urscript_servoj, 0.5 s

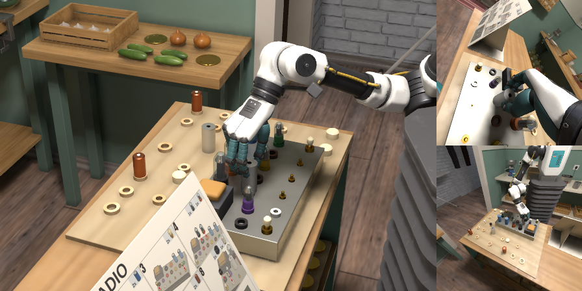R joints -2 27 121 50 -81 -26, 398 -234 130, 1 6 -100, 72 70 4, 24, tips 15 26 124, 24 65 125, 6 65 125, -10 43 56, -22 42 50. Torso joints 458. Base. Camera 483 873 882, -2 -85 -53, -100 2 0
servoj([-0.0354, 0.4658, 2.1107, 0.8654, -1.4139, -0.4491])
rq_move(191)
set_thumb([0.015, 0.026, 0.124])
set_index([0.024, 0.065, 0.125])
set_middle([0.006, 0.065, 0.125])
set_ring([-0.010, 0.043, 0.056])
set_little([-0.022, 0.042, 0.050])
set_torso([0.458])
set_base([0.000, 0.000, 0.0000])

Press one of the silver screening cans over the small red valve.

servoj([-0.0454, 0.4399, 2.0741, 0.8470, -1.3899, -0.4899])
rq_move(231)
set_thumb([0.018, 0.055, 0.114])
set_index([0.022, 0.050, 0.120])
set_middle([0.005, 0.053, 0.120])
set_little([-0.021, 0.041, 0.051])
set_base([0.000, 0.000, -0.0002])
